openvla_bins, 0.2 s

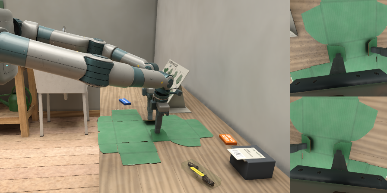R 59 162 1184, -8 89 45, 19 45 -87, 0. L 26 114 1336, -1 99 14, 20 14 -97, 0. Base. Camera 542, 5 -95 -30

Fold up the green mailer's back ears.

108 113 110 122 129 126 0 104 108 126 135 128 129 0 128 128 128
